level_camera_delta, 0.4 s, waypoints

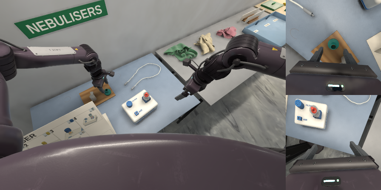R 207 484 296, -22 96 16, 59 0 81, 110. L -262 635 412, 0 100 0, -15 0 -99, 68. Base. Camera 1525, 0 88 48, 100 0 0

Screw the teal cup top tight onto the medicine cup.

R500500500 L500566500500501500500 B500500500
